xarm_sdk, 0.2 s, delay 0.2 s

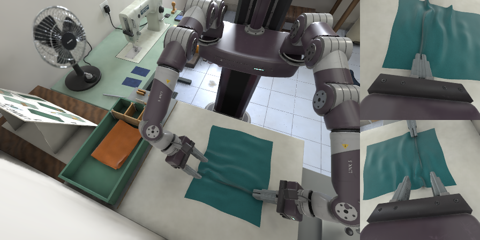R 618 -20 55, 2 74 -67, 100 -3 0, 52. L 620 187 20, 1 -71 -71, -100 0 -1, 2. Base. Camera 814 15 657, -49 -25 -84, -39 92 -4
right.set_servo_cartesian([617.8, -20.3, 54.9, 180.0, -48.0, 88.4])
right.set_gripper_position(466)
left.set_servo_cartesian([619.7, 186.9, 19.9, -179.3, -44.9, -90.5])
left.set_gripper_position(22)
base.move(0.0, 0.0, 0.0)

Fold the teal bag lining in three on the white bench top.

right.set_servo_cartesian([618.6, -19.0, 48.6, 179.6, -49.5, 88.8])
right.set_gripper_position(394)
left.set_servo_cartesian([619.7, 186.9, 18.6, -179.3, -44.8, -90.4])
left.set_gripper_position(27)
